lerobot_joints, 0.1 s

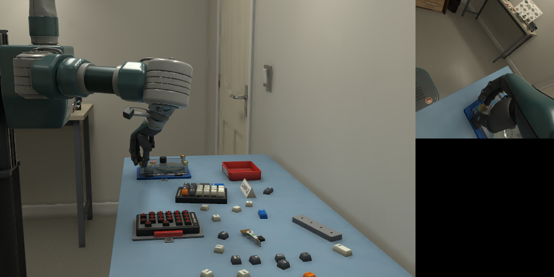R joints 90 32 -105 124 -77 46 142, 304 64 903, 0 0 -100, -49 87 0, 19, tips 15 30 124, 24 64 125, 6 64 126, -9 40 66, -21 39 59. Torso joints 679. Base. Camera 297 -1285 1246, 15 97 -20, 99 -15 1
{"j1.pos": 89.6, "j2.pos": 32.4, "j3.pos": -105.3, "j4.pos": 123.6, "j5.pos": -77.0, "j6.pos": 45.5, "j7.pos": 142.1, "grip.pos": 19, "thumb_x.pos": 14.9, "thumb_y.pos": 30.1, "thumb_z.pos": 124.4, "index_x.pos": 24.0, "index_y.pos": 63.9, "index_z.pos": 125.5, "middle_x.pos": 6.4, "middle_y.pos": 63.8, "middle_z.pos": 125.6, "ring_x.pos": -9.5, "ring_y.pos": 39.9, "ring_z.pos": 65.9, "little_x.pos": -21.4, "little_y.pos": 39.5, "little_z.pos": 59.2, "t1.pos": 679.3, "forward.pos": 0.0, "left.pos": 0.0, "turn_left.pos": 0.0}

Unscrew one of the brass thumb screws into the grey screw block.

{"j1.pos": 89.4, "j2.pos": 32.0, "j3.pos": -105.0, "j4.pos": 122.9, "j5.pos": -75.9, "j6.pos": 46.5, "j7.pos": 140.3, "grip.pos": 10, "thumb_x.pos": 14.8, "thumb_y.pos": 35.0, "thumb_z.pos": 124.4, "index_x.pos": 24.0, "index_y.pos": 58.8, "index_z.pos": 125.5, "middle_x.pos": 6.4, "middle_y.pos": 57.9, "middle_z.pos": 125.6, "ring_x.pos": -9.5, "ring_y.pos": 40.1, "ring_z.pos": 65.4, "little_x.pos": -21.1, "little_y.pos": 39.2, "little_z.pos": 59.3, "t1.pos": 679.3, "forward.pos": 0.0, "left.pos": -0.1, "turn_left.pos": 0.0}
